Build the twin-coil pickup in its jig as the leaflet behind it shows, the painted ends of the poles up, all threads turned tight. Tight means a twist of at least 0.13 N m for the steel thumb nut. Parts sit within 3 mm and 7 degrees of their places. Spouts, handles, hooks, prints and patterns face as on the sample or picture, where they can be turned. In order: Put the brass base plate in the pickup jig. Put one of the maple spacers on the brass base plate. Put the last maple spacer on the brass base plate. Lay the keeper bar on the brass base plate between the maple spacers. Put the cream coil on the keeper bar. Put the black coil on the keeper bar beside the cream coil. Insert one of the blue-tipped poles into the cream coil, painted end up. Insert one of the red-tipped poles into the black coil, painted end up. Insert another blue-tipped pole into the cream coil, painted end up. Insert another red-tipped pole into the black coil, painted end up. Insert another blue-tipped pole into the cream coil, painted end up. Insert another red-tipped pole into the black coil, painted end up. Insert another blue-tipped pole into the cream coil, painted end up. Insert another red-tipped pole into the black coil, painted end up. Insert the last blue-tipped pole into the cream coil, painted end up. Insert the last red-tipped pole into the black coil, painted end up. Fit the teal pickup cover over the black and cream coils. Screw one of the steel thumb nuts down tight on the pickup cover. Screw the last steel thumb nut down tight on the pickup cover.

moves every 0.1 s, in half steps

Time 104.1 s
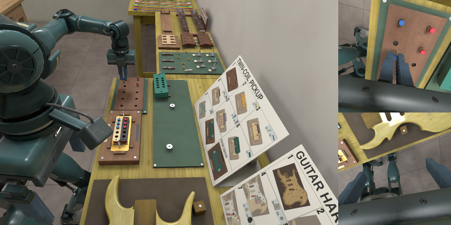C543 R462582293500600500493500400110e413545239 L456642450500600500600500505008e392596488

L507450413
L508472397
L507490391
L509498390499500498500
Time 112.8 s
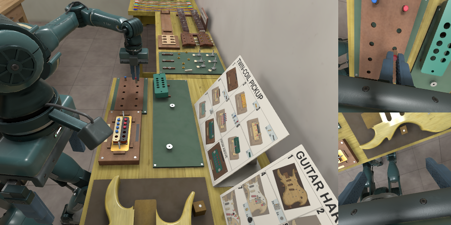C543 R462582293500600500493500400110e413546239 L470636442501600500600500505008e408588486

L496484394e565452479
L496494390500500500500
L494500391
L498500389
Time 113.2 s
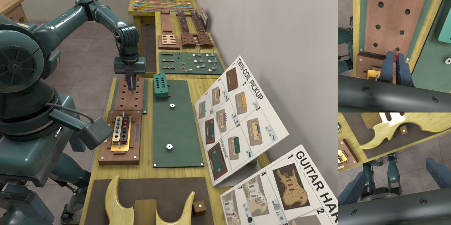C543 R462582293500600500493500400110e413546239 L469634420500600500600500505008e422578481

L497500387
L497500387e584452438
L497500387e583456427
L498500389499500498500e580464420
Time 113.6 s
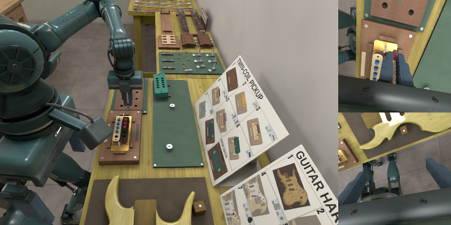C543 R462582293500600500493500400110e413545239 L468635396500600500600500505008e440568468

L496502390e575472413
L498500389e568474407
L498506409
L498518444
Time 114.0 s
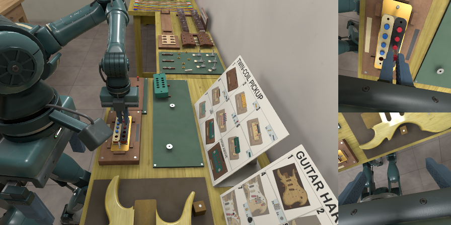C543 R462582293500600500493500400110e413546239 L467636376500600500600500505008e454563450

L501518473
L500510491
hold
hold
hold
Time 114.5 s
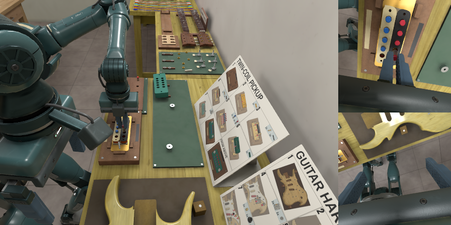C543 R462582293500600500493500400110e413546239 L467638374500600500600500505008e456564446

L501504502
L500508500500498500500
L498510501
L500510500
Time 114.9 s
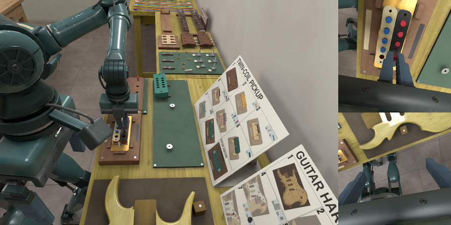C543 R462582293500600500493500400110e413546239 L467639374500600500600500505008e457565446

L500518500
L500524500
L498520501
hold
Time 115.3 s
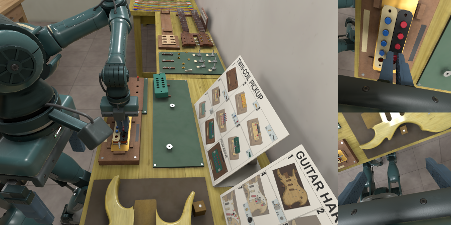C543 R462582293500600500493500400110e413546239 L467642374501600500600500505008e457566446

hold
hold
L500518500
L500528500
L500528500
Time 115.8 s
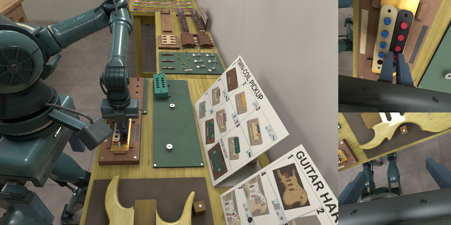C543 R462582293500600500493500400110e413546239 L467644374501600500600500506008e458567446

L498518501
hold
L498516501
L498510501
L498504501
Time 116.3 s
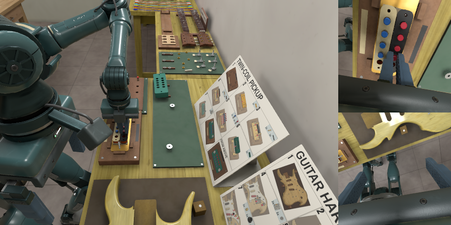C543 R462582293500600500493500400110e413546239 L467644374501600499600499506008e458567446

L498502501
hold
hold
L498502501500500500510
hold
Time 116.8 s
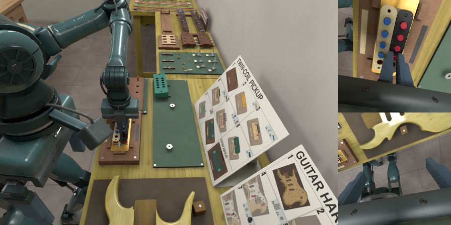C543 R462582293500600501493501400110e413546239 L467644374501600499600499506008e458568446

hold
hold
L500490500
L499470503
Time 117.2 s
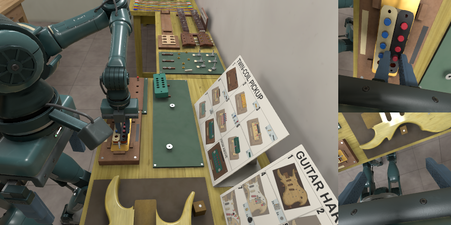C543 R462582293500600500493500400110e413546239 L467644374500600499600500506018e458567446

L496464526
L490476564e458492561
L488490594e438502586
L486498605
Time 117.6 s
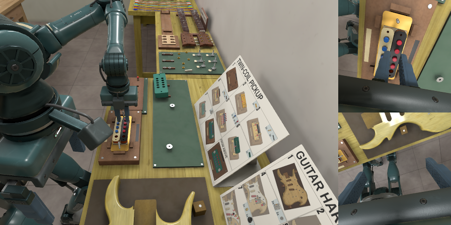C543 R462582293500600501493500400110e413545239 L465639385501600499600499506018e450566457

L484502609501502502500
L483500607
L484500609
L485500608
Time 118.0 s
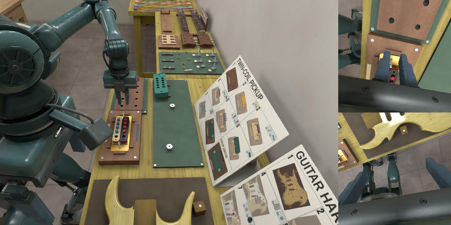C543 R462582293500600501493501400110e413546239 L462638408500600499600500505018e431574476

L485502606
L485502608
L485500608
L485500608501500502500
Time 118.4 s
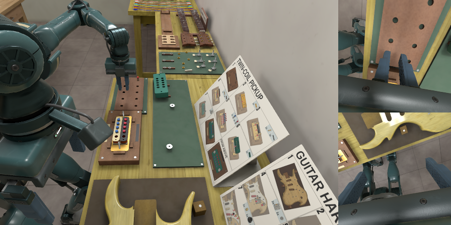C543 R462582293500600501493501400110e413546239 L459639430501600499600499505018e408587486

L485500608
L485502608e420556503
L485506608
L487512602
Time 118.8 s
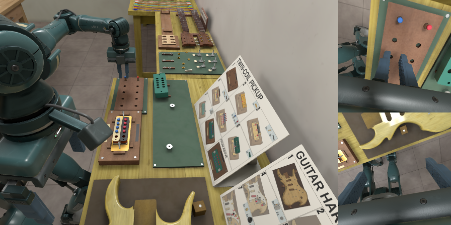C543 R462582293500600501493501400110e413546239 L457639452500600499600500505018e391598488

L490520584
L494532549
L500530520
hold
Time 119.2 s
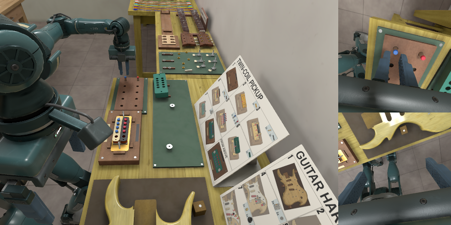C543 R462582293500600501493501400110e413546239 L455644464500600499600500505018e384602487

L500504500
hold
L500500500
L502506499e504508498
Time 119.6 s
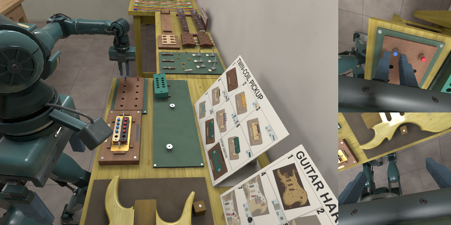C543 R462582293500600500493500400110e413546239 L455645464500600500600500505018e384601487

L502518499
L500522500
L498520501
L500512500
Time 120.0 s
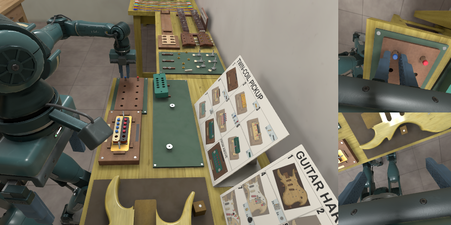C543 R462582293500600500493500400110e413546239 L455649464500600500600500505018e384603486

hold
hold
hold
L500500500500500500483
hold
